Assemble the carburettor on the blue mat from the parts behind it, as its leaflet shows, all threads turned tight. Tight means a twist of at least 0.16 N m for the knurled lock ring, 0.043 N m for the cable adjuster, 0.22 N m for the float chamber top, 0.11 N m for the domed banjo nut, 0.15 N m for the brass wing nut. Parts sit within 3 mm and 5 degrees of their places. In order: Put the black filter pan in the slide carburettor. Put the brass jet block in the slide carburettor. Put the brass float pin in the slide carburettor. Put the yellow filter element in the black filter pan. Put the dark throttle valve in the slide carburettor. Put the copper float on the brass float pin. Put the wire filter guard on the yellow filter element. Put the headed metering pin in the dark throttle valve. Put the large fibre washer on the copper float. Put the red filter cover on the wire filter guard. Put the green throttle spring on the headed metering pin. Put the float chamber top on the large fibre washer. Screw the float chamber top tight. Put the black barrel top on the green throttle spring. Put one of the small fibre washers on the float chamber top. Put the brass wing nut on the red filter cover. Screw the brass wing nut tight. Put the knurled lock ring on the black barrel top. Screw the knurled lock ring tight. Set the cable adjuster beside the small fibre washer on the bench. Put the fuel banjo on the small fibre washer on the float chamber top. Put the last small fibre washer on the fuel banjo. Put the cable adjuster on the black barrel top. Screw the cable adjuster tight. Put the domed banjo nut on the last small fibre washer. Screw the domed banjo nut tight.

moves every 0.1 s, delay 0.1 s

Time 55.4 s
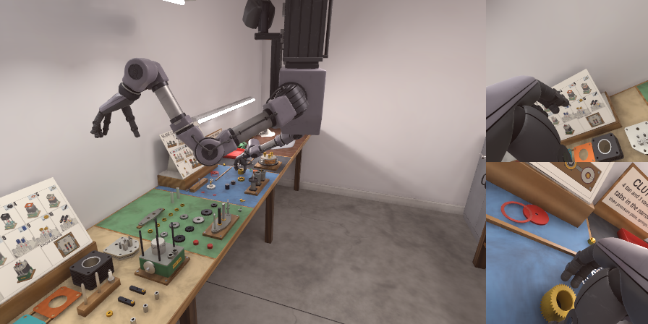C521 R496697729500600500426500568054t516513624i524581626m505582625r489540566l473537559e578613677 L398567483500600500599500487096t515512623i526395624m505394625r484394622l460398603e469583486

Rt499502500i500498500m500498500
Rt499505500i500495500m500495500
hold
Rt500504500i500495500m500495500
Rt500504500i500495500m500495500
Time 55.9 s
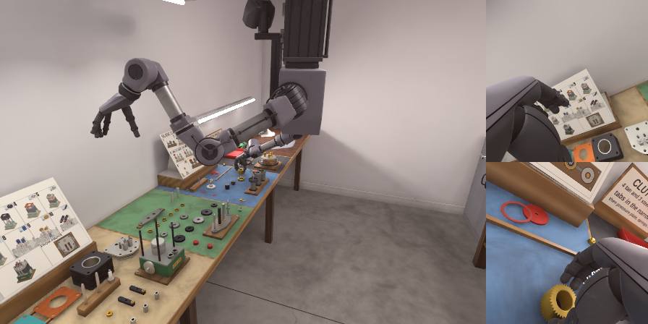C521 R496697729500600500426500568044t515517624i523576626m505576625r489540566l473537559e578613677 L398567483500600500599500487096t515512623i526395624m505394625r484394622l460398603e469583486

Rt500504500i499495500m500495500
Rt500504500i499494500m500495500
Rt500504500i499494500m500495500
Rt500499500i500499500m500495500
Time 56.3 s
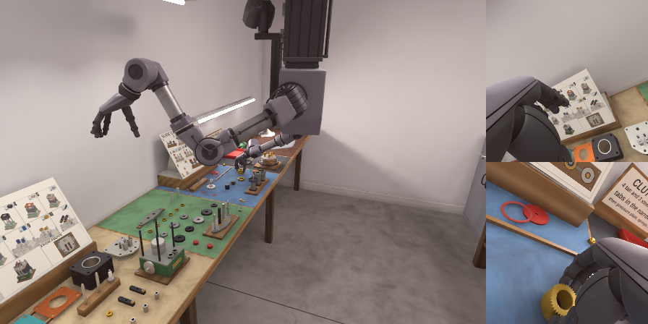C521 R496697729500600500426500568036t514520625i523571626m505571625r489540566l473537559e578613677 L398567483500600500599500487096t515512623i526395624m505394625r484394622l460398603e469583486

Rt501503499i500498499m500500499
Rt501509499i500496499m500499499r500500498l500500498
Rt501510498r500500497
Rm500497500l500500497
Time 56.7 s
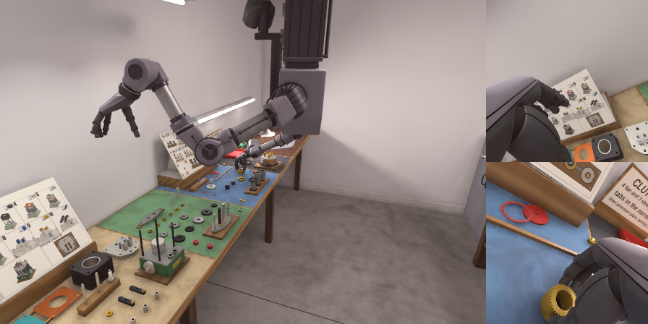C521 R496697729500600500426500568035t515521624i523571626m505571625r489540564l473537558e578613677 L398567483500600500599500487096t515512623i526395624m505394625r484394622l460398603e469583486

Rt501507499i500495499m500497499r500500497
Rr500500497l500500498
Rl500500498
Rr500500497l500500498
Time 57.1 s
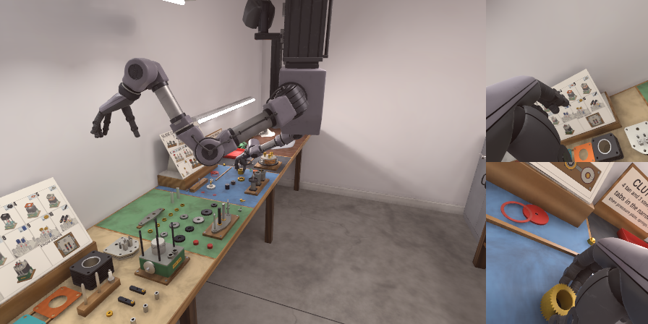C521 R496697729500600500426500568035t515520624i523571625m505570625r489540561l473537555e578613677 L398567483500600500599500487096t515512623i526395624m505394625r484394622l460398603e469583486

R500498500500499500500
R500490500501496499500r500501498l500501498
R500480498503491497500
R501468492506480493500
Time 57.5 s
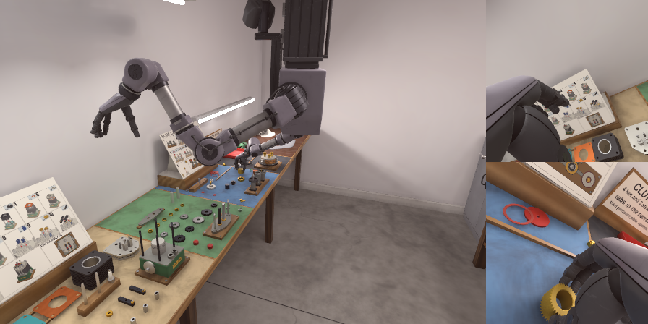C521 R496693729502600502422500563035t515520624i523571625m505570625r488541558l473538553e581610679 L398567483500600500599500487096t515512623i526395624m505394625r484394622l460398603e469583486

R503461483507470488500t500508499r500501499l500501499
R505461474507463484500
R507465465507458481500
R509470457505455480500
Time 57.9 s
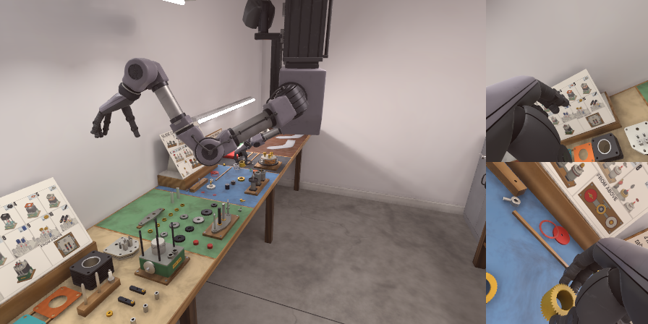C521 R499677719518596519403515517035t514521624i523571625m505570625r488542557l472539552e587592693 L398567483500600500599500487096t515512623i526395624m505394625r484394622l460398603e469583486

R510475454502454480500
R512480451499454481500
R514483449497454483500
R516486446493454486500
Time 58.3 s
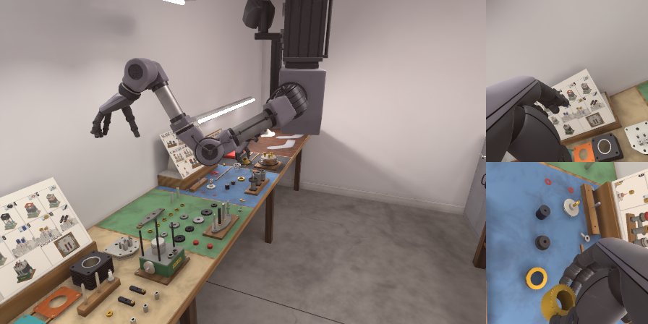C521 R504668699525590536420540455035t514521624i523571625m505570625r488542557l472539552e583578702 L398567483500600500599500487096t515512623i526395624m505394625r484394622l460398603e469583486

R517488443488453488500
R517491443484454492500
R517493443480455496500
R517497446477459500500
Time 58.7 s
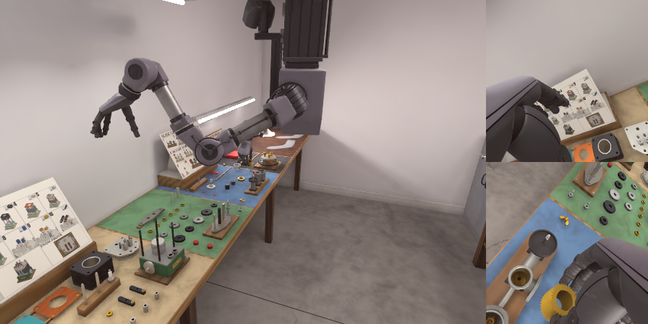C521 R511664674511595530474532409035t514521624i523571625m505570625r488542557l472539552e582581701 L398567483500600500599500487096t515512623i526395624m505394625r484394622l460398603e469583486

R515500451476465502500
R512504461478474503500
R507506474483485503500
R503505488491494501500
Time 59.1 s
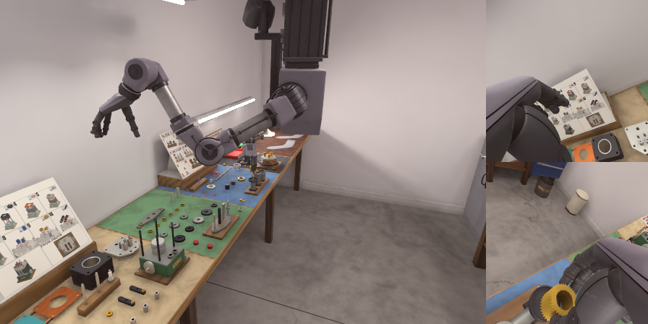C521 R516665657500600503512503401035t514521624i523571625m505570625r488542557l472539552e584591694 L398567483500600500599500487096t515512623i526395624m505394625r484394622l460398603e469584486

hold
Rt502507499
hold
R500501500
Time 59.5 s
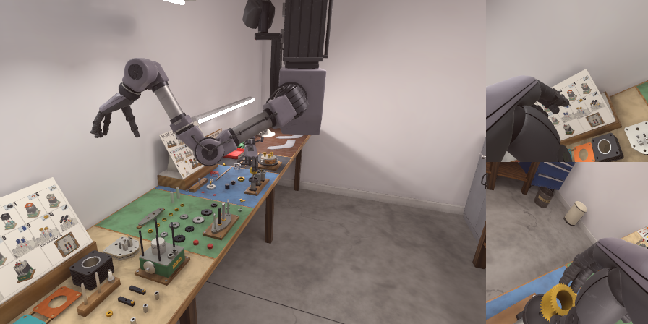C521 R516666656500600501513501401035t515520624i523571625m505570625r488542557l472539552e585593693 L398567483500600500599500487096t515512623i526395624m505394625r484394622l460398603e469584486

R499507499
R499513498
R499517498
R500518500
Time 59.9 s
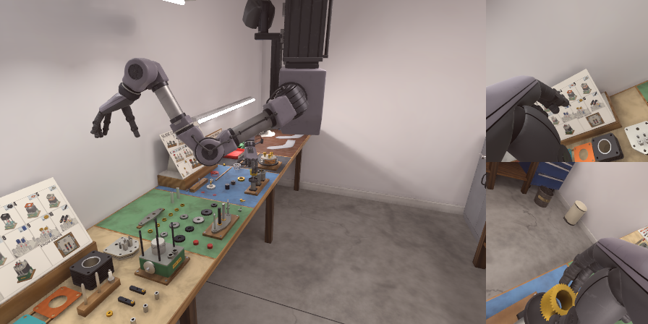C521 R515670655500600500513500401035t515520624i523571625m505570625r488542557l472539552e586600687 L398567483500600500599500487096t515512623i526395624m505394625r484394622l460398603e469584486

R500517500
R500514500
R500511500
R499508500
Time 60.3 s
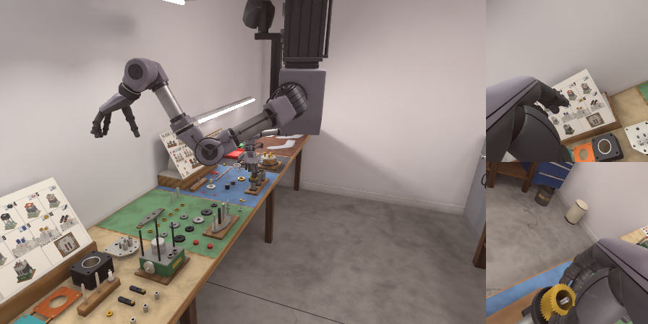C521 R515677655500600500513500401035t515520624i523571625m505570625r488542557l472539552e586607680 L398567483500600500599500487096t515512623i526395624m505394625r484394622l460398603e469584486

R500504500
hold
hold
Rt500504500i500498500m500499500
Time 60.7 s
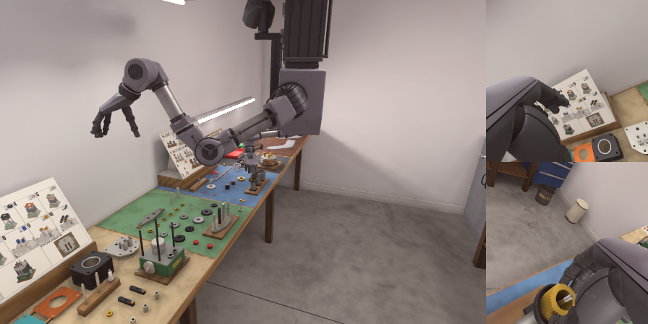C521 R515678655500600501513501401035t515520624i523571625m505570625r488542557l472539552e586608679 L398567483500600500599500487096t515512623i526395624m505394625r484394622l460398603e469584486

Rt500501500i500499500m500499500
Rt500499500i500501500m500501500
hold
Rt500499500i500501500m500502500
Rt500499500i500502500
Rt500497500i500503500m500504500
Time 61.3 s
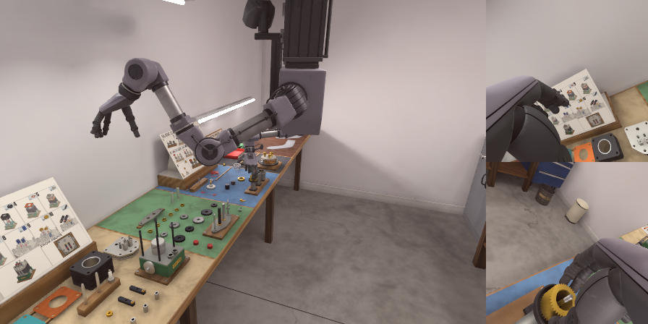C521 R515678655500600501513501401039t515518625i523573626m505572625r488542557l472539552e586608679 L398567483500600500599500487096t515512623i526395624m505394625r484394622l460398603e469583486

Ri500504500r500500501l500500501
Rt500499500m500503500r500499504l500499504
Rr500499505l500499505
R500496500r500499505l500499505
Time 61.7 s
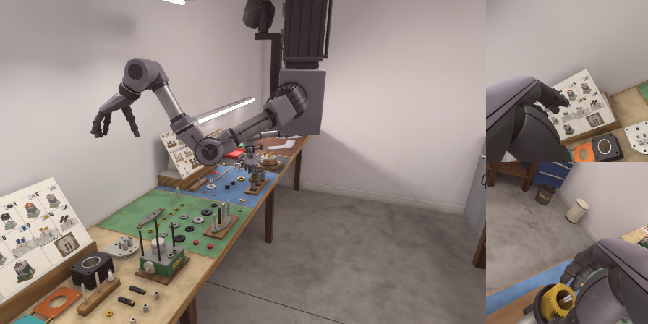C521 R515678655500600501513501401045t515517625i523576626m505576625r489541561l473538556e586608679 L398567483500600500599500487096t515512623i526395624m505394625r484394622l460398603e469583486

R500488500r500499505
R500482501l500499502
R499479501
R494484501499502500500t500502500i500499500l500500501
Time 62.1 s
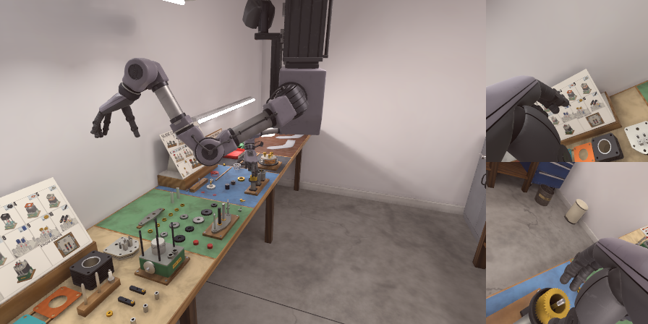C521 R515671656500600501513501401045t515517625i523577626m505576625r489540566l473537559e586601686 L398567483500600500599500487096t515512623i526395624m505394625r484394622l460398603e469583486

R484495504499505500500t501507499i500496499m500498499r500500499l500500499
R471505508499510500500t500502500i500498500m500499500r500500501l500500501
R460512511500514500500t500503500i500498500m500499500r500500501l500500501
R451518514500517500500t500498500i500501500r500500501l500500501
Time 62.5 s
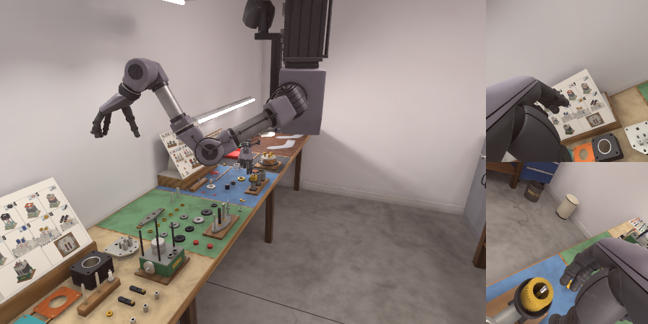C521 R504672659500600500499500400039t515520624i523574625m505575625r489540566l473537560e579607683 L398567483500600500599500487096t515512623i526395624m505394625r484394622l460398603e469584486

R446522514500519500500t500499500
R447526515500520501500
R452530513501518501500
R463530510501515500500
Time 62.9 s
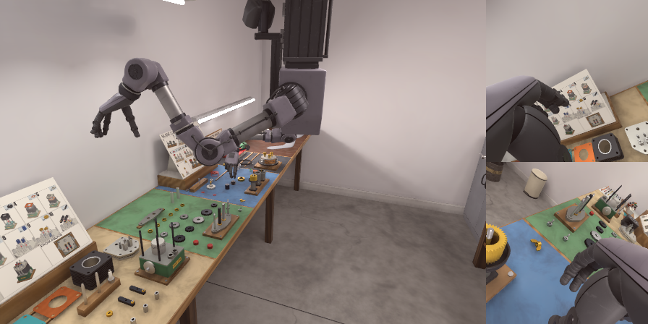C521 R482683665500600499472499404040t515520624i523575625m505575625r489540566l473537560e562620671 L398567483500600500599500487096t515512623i526395624m505394625r484394622l460398603e469584486

R477526506501510500500
R490519504501505501500
R497509501501502501500
hold
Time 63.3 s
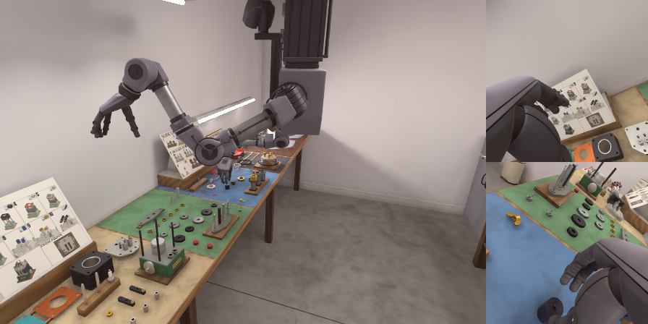C521 R476691667500600499462499407040t515520624i523575625m505575625r489540566l473537560e556623666 L398567483500600500599500487096t515512623i526395624m505394625r484394622l460398603e469584486

hold
hold
R500508501
R500515501
